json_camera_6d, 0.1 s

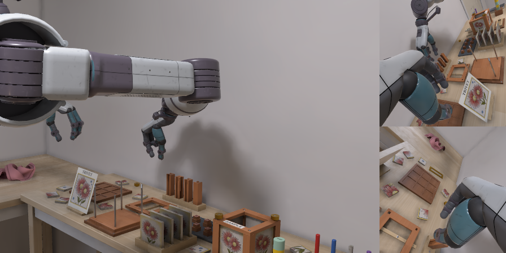R -128 104 1877, 9 96 28, -71 -14 69, 14, tips 21 34 153, 23 82 155, 9 55 93. L -469 34 1858, 16 97 17, -98 14 10, 36, tips 22 -30 153, 34 -86 155, 9 -86 154. Base. Camera 652, 2 -98 -18
{"right": {"position": [-0.128, 0.104, 1.877], "rotation": [-0.697, 0.260, -0.668, -0.711, -0.135, 0.690], "gripper": 0.014, "thumb": [0.021, 0.034, 0.153], "index": [0.023, 0.082, 0.155], "middle": [0.009, 0.055, 0.093]}, "left": {"position": [-0.469, 0.034, 1.858], "rotation": [-0.076, 0.185, -0.980, -0.985, 0.140, 0.102], "gripper": 0.036, "thumb": [0.022, -0.030, 0.153], "index": [0.034, -0.086, 0.155], "middle": [0.009, -0.086, 0.154]}, "base": [0.000, 0.000, 0.000]}

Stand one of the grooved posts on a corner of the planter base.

{"right": {"position": [-0.125, 0.107, 1.881], "rotation": [-0.698, 0.260, -0.667, -0.710, -0.136, 0.691], "gripper": 0.014, "thumb": [0.022, 0.033, 0.154], "index": [0.023, 0.082, 0.155], "middle": [0.008, 0.055, 0.093]}, "left": {"position": [-0.469, 0.035, 1.859], "rotation": [-0.075, 0.184, -0.980, -0.985, 0.139, 0.102], "gripper": 0.036, "thumb": [0.022, -0.030, 0.153], "index": [0.034, -0.086, 0.155], "middle": [0.009, -0.086, 0.154]}, "base": [0.000, 0.000, 0.000]}
